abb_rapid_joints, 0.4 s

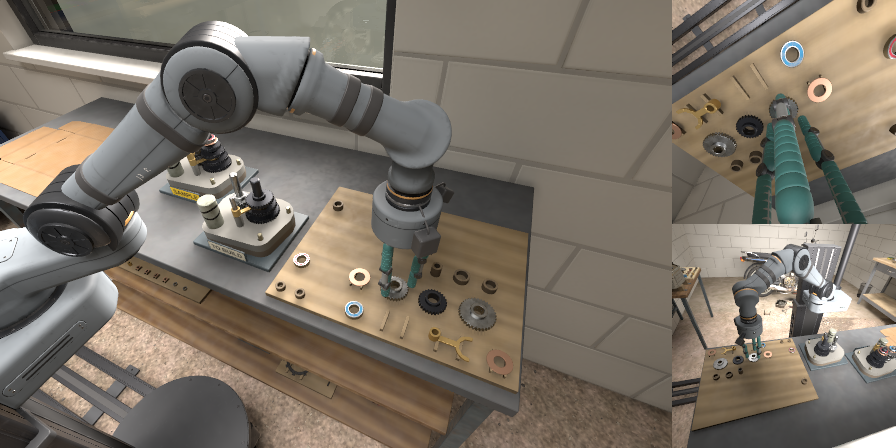R joints 40 22 47 72 -20 73 83, 392 -501 50, -1 1 -100, -26 97 1, 46. Torso joints 721. Base. Camera 27 -577 557, 63 33 -70, 43 -90 -4
MoveAbsJ [40.3,21.7,47.2,71.8,-20.2,72.5,83.0], vmax, fine, tool0;
g_MoveTo 46.3;
Set_torso [720.9];
Set_base [0.0,0.0,0.0];

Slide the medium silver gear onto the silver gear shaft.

MoveAbsJ [39.5,22.6,48.5,73.1,-19.1,69.2,83.8], vmax, fine, tool0;
g_MoveTo 41.1;
Set_base [0.0,-0.1,0.0];
